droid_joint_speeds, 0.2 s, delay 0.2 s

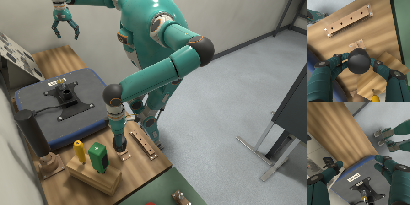R joints 86 63 -38 119 97 -112 -78, 418 -188 990, 0 0 -100, -89 46 0, 75, tips 0 -47 145, 12 46 147, -12 46 146. L joints 62 106 -59 102 -78 69 84, 408 510 861, 0 0 -100, 34 94 0, 44, tips 0 32 146, 12 -28 147, -12 -28 147. Torso joints 426. Base. Camera 552 987 1523, -38 -63 -68, -87 49 4

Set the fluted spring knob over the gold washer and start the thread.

[0.01, 0.00, 0.00, 0.00, 0.00, -0.01, 0.01, 0.40, 0.000, 0.000, 0.000, 0.000, 0.000, 0.000, 0.000, 0.000, 0.000, 0.57, -0.35, -0.10, 0.26, -0.17, 0.39, 0.86, 0.77, 0.000, 0.000, 0.000, 0.000, 0.000, 0.000, 0.000, 0.000, 0.000, -0.002, 0.000, 0.000, 0.00]
